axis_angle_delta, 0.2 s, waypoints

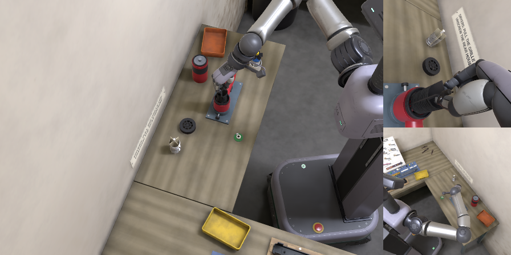R 466 -181 133, 0 0 -100, 94 33 0, 0, tips 13 35 103, 14 48 104, 6 38 53, -8 35 47. Camera 627 664 1480, -3 -47 -88, -99 11 -3

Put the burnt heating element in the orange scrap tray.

position: 0.0 0.0 1.2; rotation: -0.07 0.98 -0.18 0.1; gripper: 0.0; thumb: 0.3 2.3 -1.2; index: 0.4 -2.2 -1.2; middle: 0.0 0.0 0.0; ring: -0.1 0.1 -0.1
